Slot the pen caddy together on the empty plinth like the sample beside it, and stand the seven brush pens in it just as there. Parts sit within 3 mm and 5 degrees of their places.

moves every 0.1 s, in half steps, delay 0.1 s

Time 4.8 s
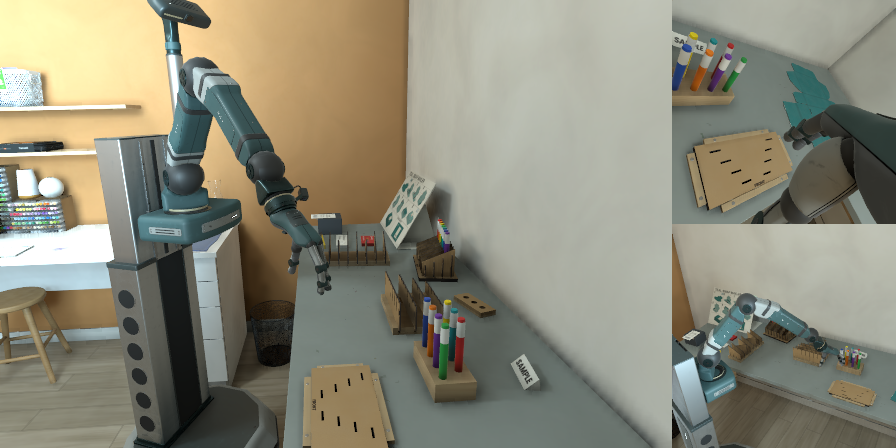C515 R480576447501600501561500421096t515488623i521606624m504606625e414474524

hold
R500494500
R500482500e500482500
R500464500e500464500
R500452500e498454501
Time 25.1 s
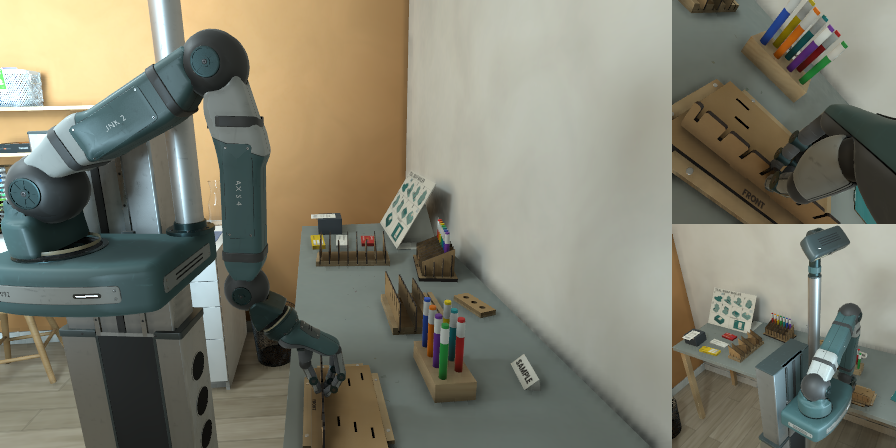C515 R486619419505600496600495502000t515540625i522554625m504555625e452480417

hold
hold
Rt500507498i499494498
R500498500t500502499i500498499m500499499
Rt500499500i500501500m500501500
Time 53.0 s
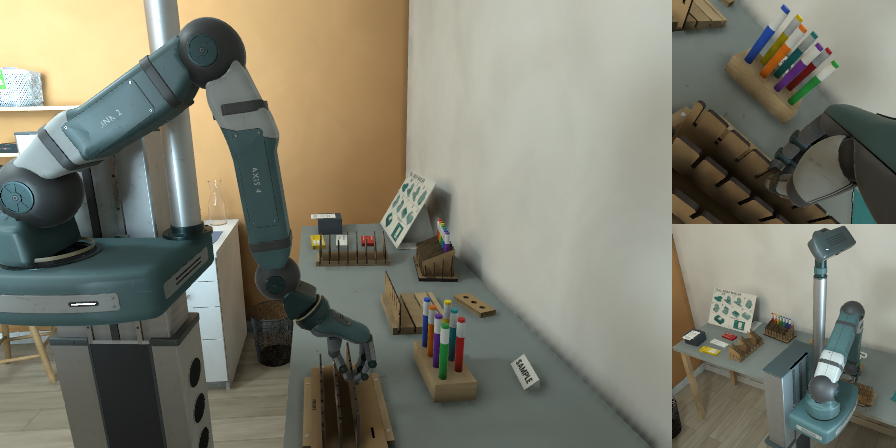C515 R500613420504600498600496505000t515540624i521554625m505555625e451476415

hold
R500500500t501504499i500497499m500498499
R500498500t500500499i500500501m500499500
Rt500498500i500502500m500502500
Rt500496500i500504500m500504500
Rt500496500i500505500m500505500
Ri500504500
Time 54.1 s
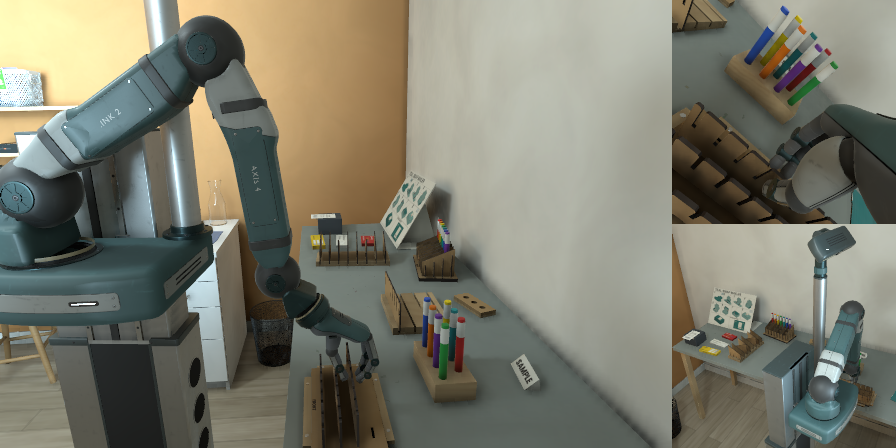C515 R500610420504600498600496505012t515533624i521561625m504561625e447471415

R540390515501498502500
R570400529501496504500
R599434543502494506500
R604468545502494506500
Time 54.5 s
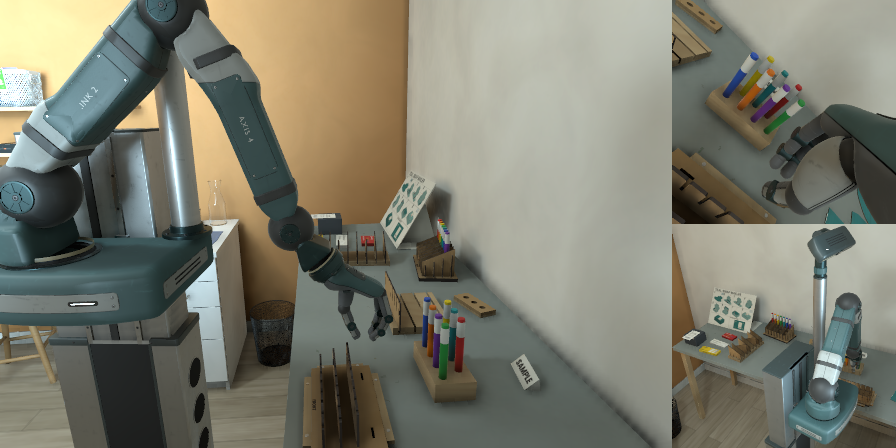C515 R511589424503600499600497508014t515532624i521561625m504561625e439461417

R583488539501496504500
R549498524
R518500511
hold
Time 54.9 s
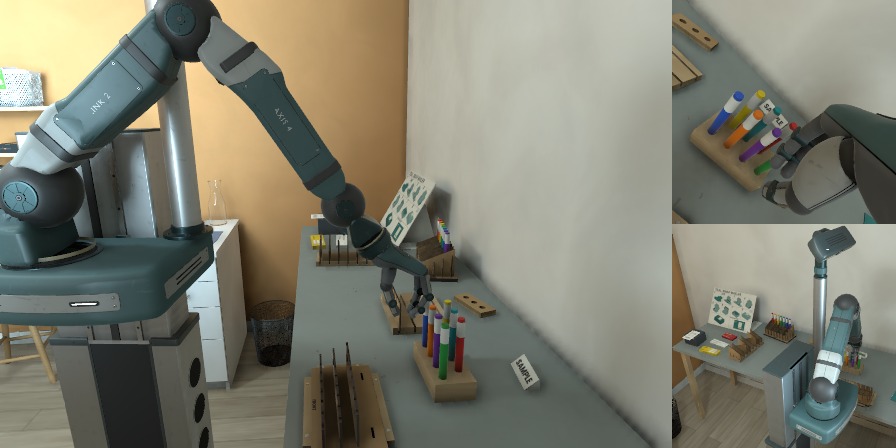C515 R527586431500600500599500510014t515532624i521561625m504561625e443466419

hold
R498500501500500500500
hold
hold
B497500500
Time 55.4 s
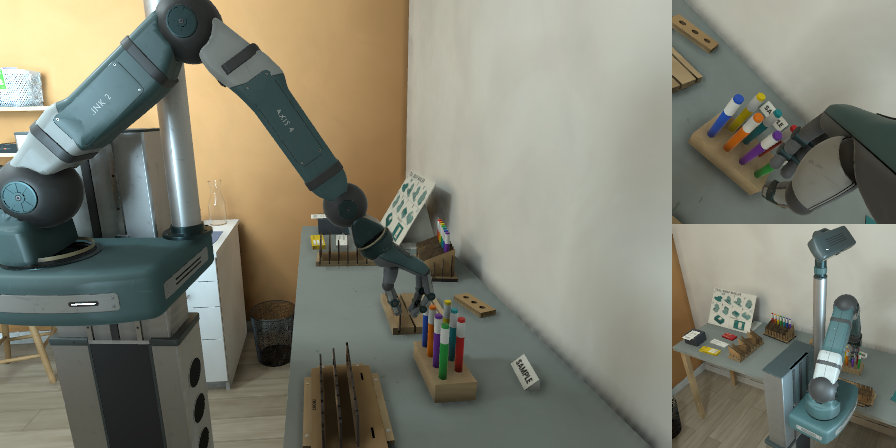C515 R527586431500600500599500510014t515532624i521561625m504561625e443466419

B489500500
R501500502 B478500500
B467500500
B457500500
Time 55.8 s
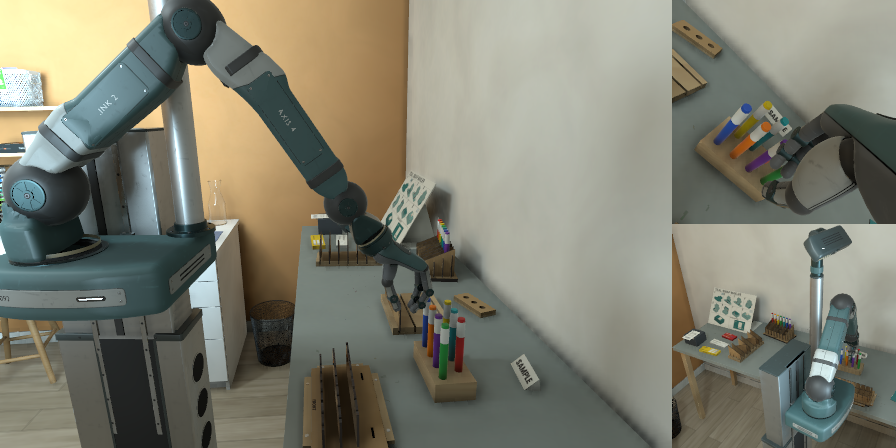C515 R527586440500600500599500510014t515532624i521561625m504561625e443466428

B449500500
B442500500
B438500500
B435500500
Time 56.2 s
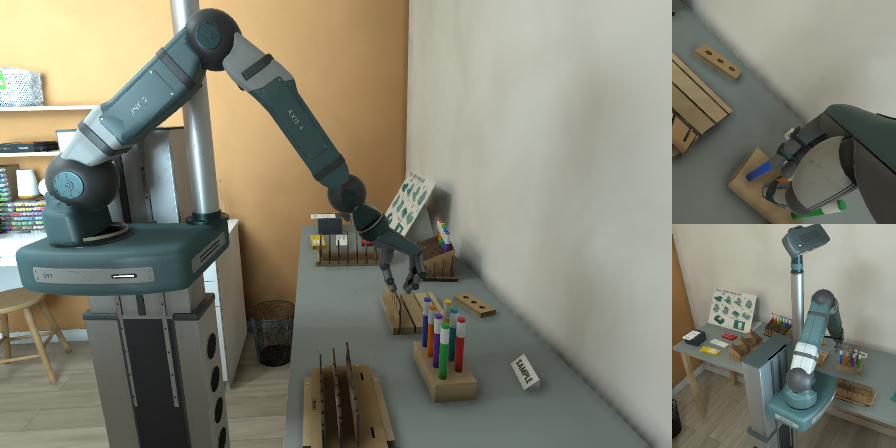C515 R529586465500600500599500510014t515532624i521561625m504561625e445466452

B435500500
B437500500
B441500500
B446500500
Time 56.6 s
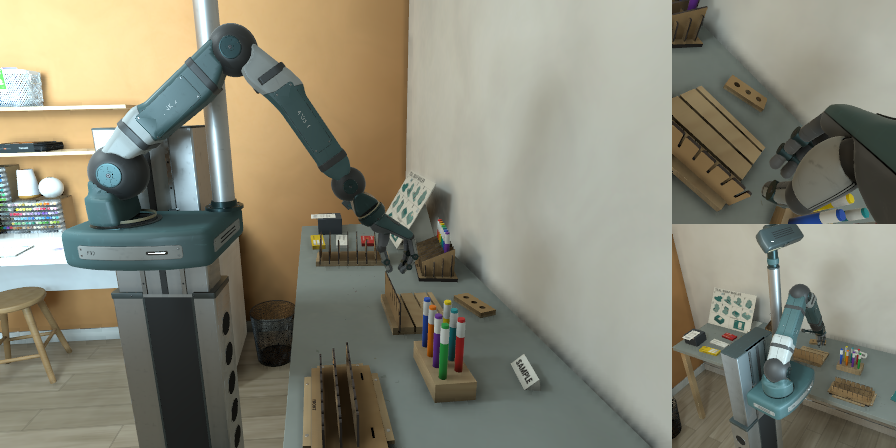C515 R530586492500600500599500510014t515532624i521561625m504561625e446466480

B454500500
B463500500
B473500500
B485500500
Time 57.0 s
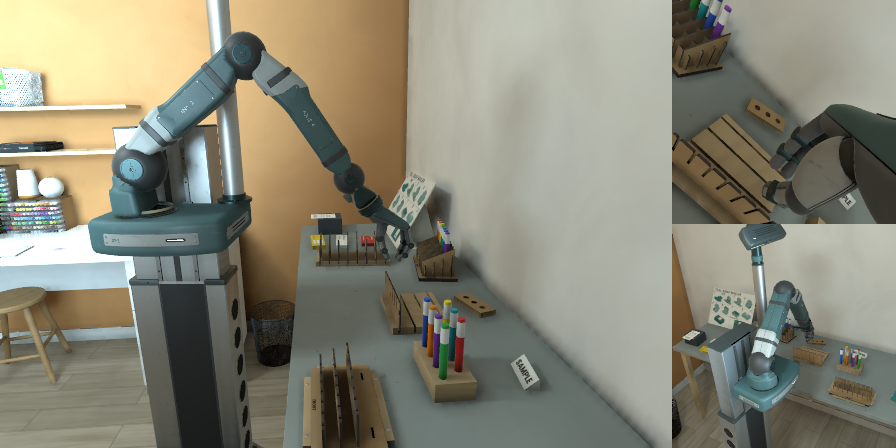C515 R531586509500600500599500510014t515532624i521561625m504561625e447466497

hold
hold
hold
hold
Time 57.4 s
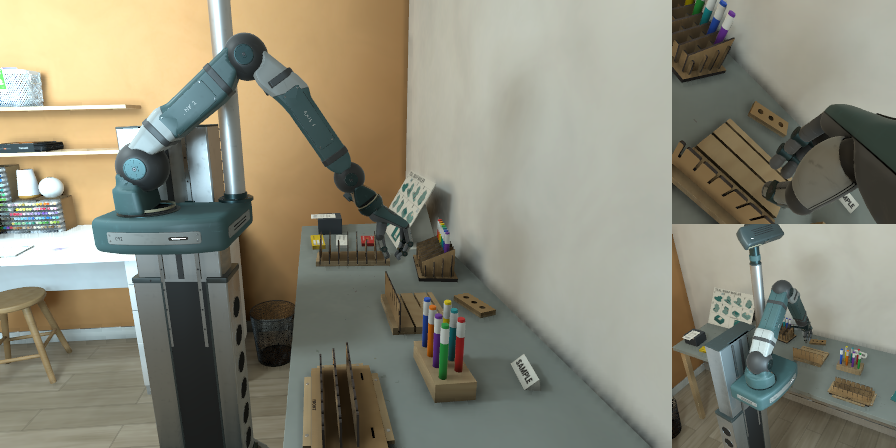C515 R531586510500600500599500510014t515532624i521561625m504561625e447466498

hold
hold
hold
hold
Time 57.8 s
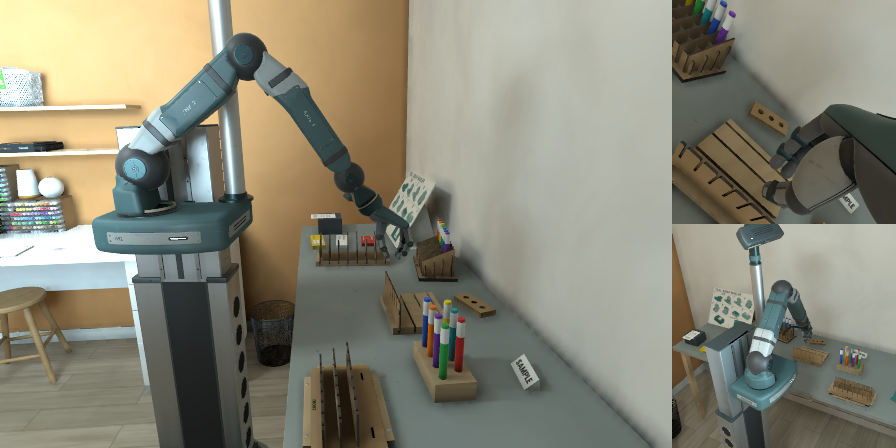C515 R531586510500600500599500510014t515532624i521561625m504561625e447466498

R500524500
R499552498
R501576497
R501588497
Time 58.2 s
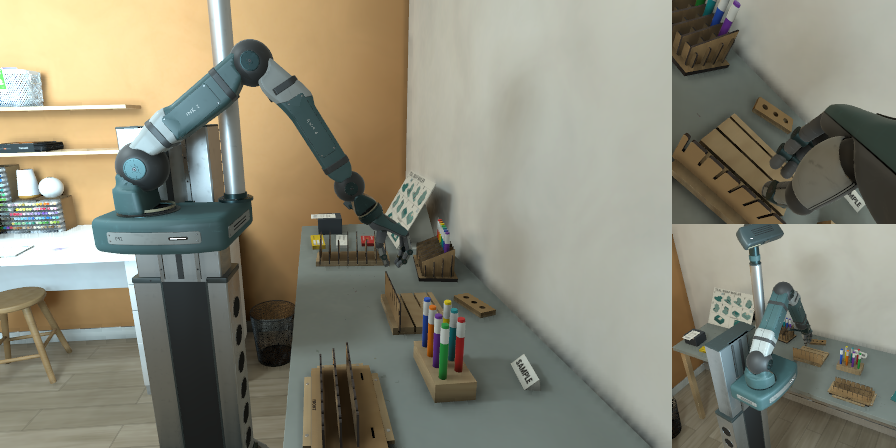C515 R531596510500600500599500510014t515532624i521561625m504561625e453472498

R499576498
R500552500t500505500i500495500m500496500
R500528500
R500510500i500494500m500495500
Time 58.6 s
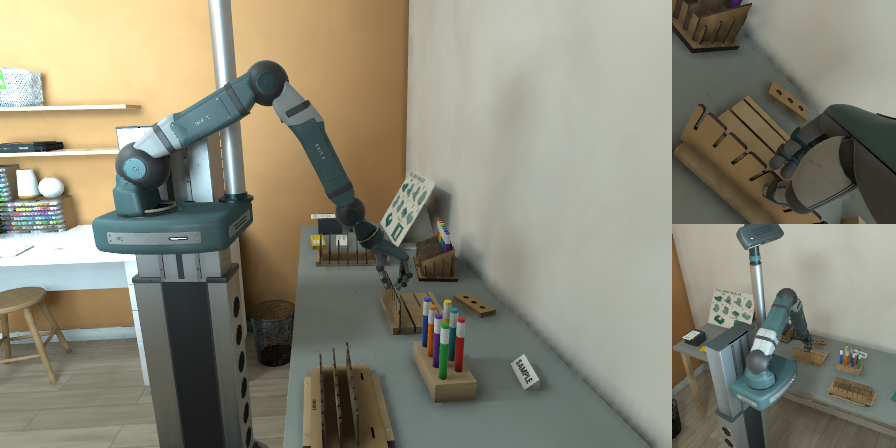C515 R532609510500600500599500510007t515535624i521558626m504559625e458481499

Rt500504500i500494500m500495500
Rt500504500i500494500m500495500
Rt500502500i500496499m500495500
Rm500500499
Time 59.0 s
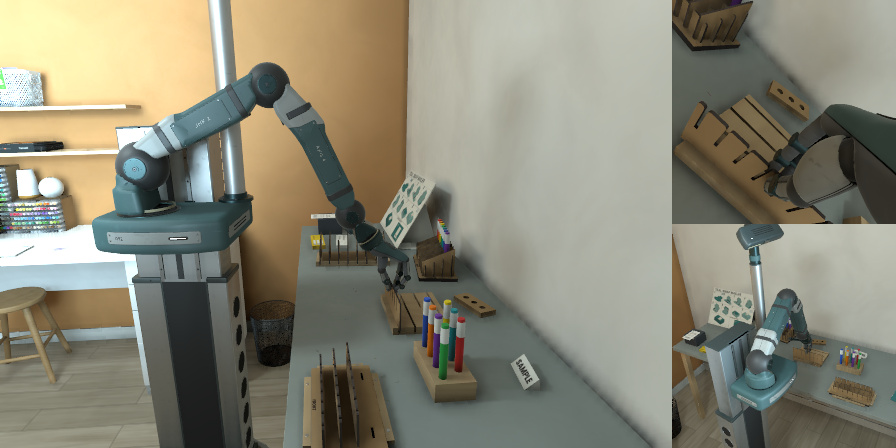C515 R532609510500600500599500510001t515537625i522553626m504553626e458481499

Rt501507498i499495498m500500499
Rt501511496i499493497m500500499
R500494500m500498499
R497466499i499492497m500497499
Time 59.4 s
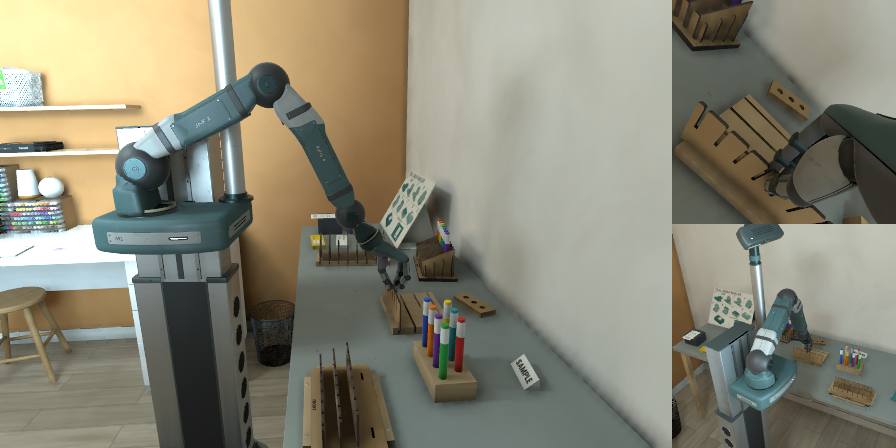C515 R532609510500600500599500510000t515539624i521553626m504554625e458480499

R492434496499502504500
R471412482499504523500
R450412467496506541500
R445444463495506545500
